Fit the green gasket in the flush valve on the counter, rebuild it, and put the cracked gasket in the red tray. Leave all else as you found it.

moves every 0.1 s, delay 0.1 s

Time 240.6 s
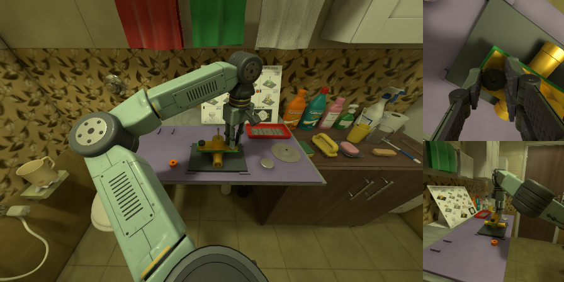C541 R521585348500600500406500465025e444550307

R500500500500556500500e500501500
R500500500501556500500e500502500
R500500500501557500500e500503501
R500500500501554500500
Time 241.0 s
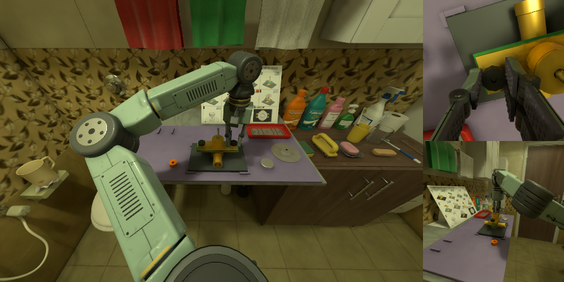C541 R521585348500600500412500548025e444550307

R500500500500532501500
R500500500500511501500
hold
hold
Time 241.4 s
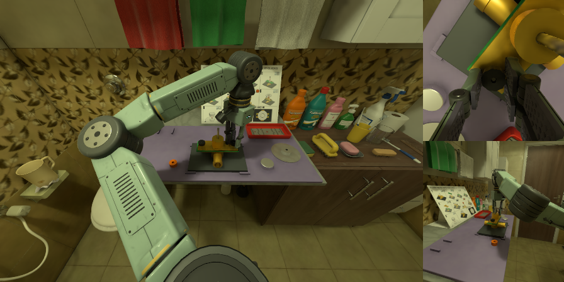C541 R521585348500600500438500578025e445553309

R500500500501488500510
R500500500501475500509
R500500500500461500500e498482490
R500499500500451499500
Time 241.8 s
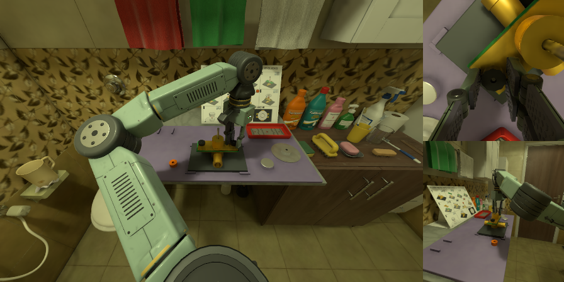C541 R521585348500600500420500560034e445549307

R499499500500447499500
R500500500500445500500
R500500501499445500500e501490495
R500500500500445499500e499501500
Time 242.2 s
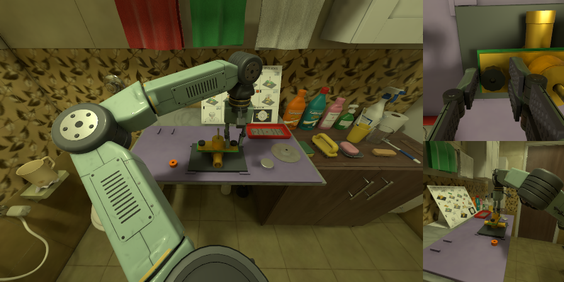C541 R521585348499600500402500482034e445541303

R500500500500446499500e499500499
R500500500500445500500e500501500
R500500500500445500500e500500500
R500500500500446500500e500500500
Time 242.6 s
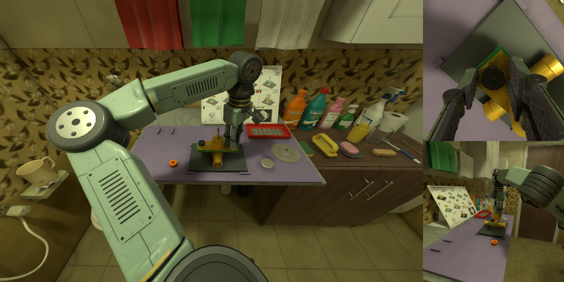C541 R521585348500600500447500415034e445541303

R500500500500446500500e500501501
R500500500500446499500e500499499
R500500500500445499500e499501500
R500500500500445500500e500500500
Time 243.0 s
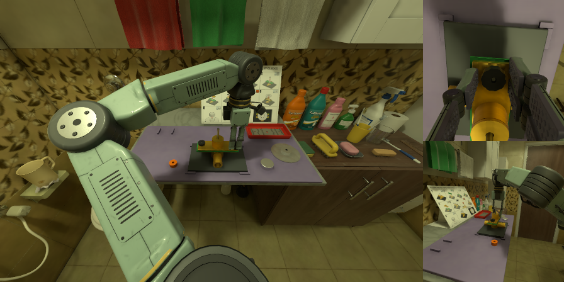C541 R521585348500600500528500404034e444542303

R500500500499446500500e500500500
R500500500499444500500e500500500
R500500500500446500500e500498499
R500500500500446500500e499501500
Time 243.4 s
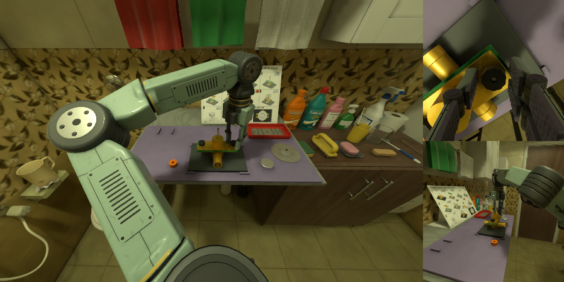C541 R521585348500600500590500456034e445541302

R500500500500445500500e499500499
R500500500500445500500e500500500
R500500500500445500500e499501500
R500500500500445500500e500499499
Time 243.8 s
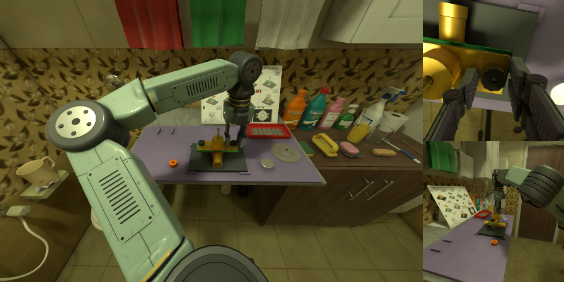C541 R521585348500600500593500536034e445541303

R500500500500444500500e500501500
R500500500500444499500e500499499
R500500500500445499500e500499500
R500500500500448500500
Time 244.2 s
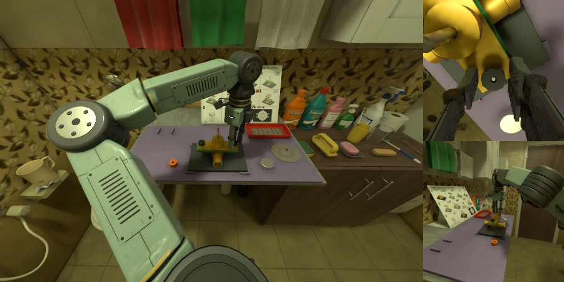C541 R521585348500600501536499593034e445541302

R500500500500468500500
hold
R500500500500498500500e499503501
hold
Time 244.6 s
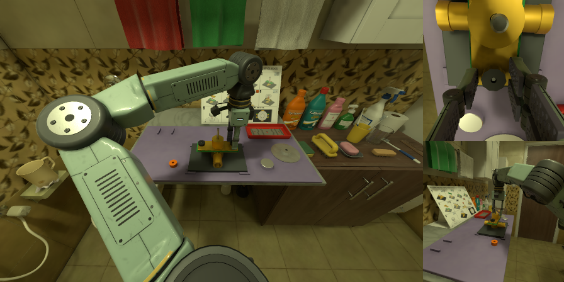C541 R521585348500600501497499600034e445538301

hold
R500499500499512500476
R500499500499526500500
R500500500500540500500
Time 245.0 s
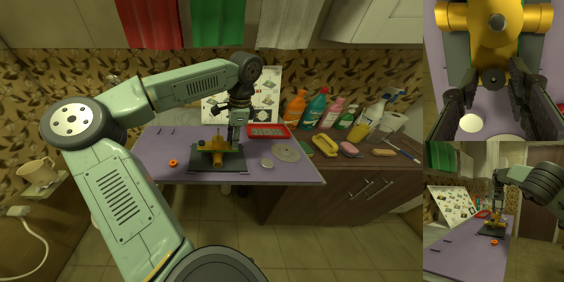C541 R521585348500600500509500600029e445541303

R500501500501551500500
R500501500500556500500e499526514
R500501500500556500500e500517509
R500501500500556500500e499508503
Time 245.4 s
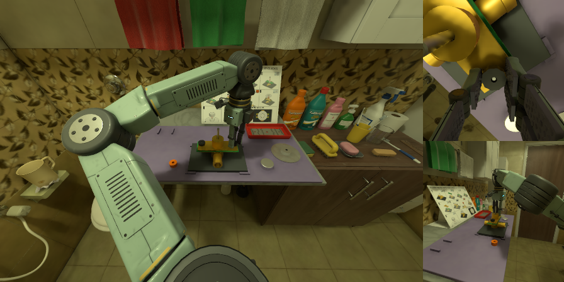C541 R521585348500600500575500566025e445549307

R500501500500557500500e499500499
R500501500500556500500e499501500
R500501500500556500500e499499499
R500501500500556500500e499499499
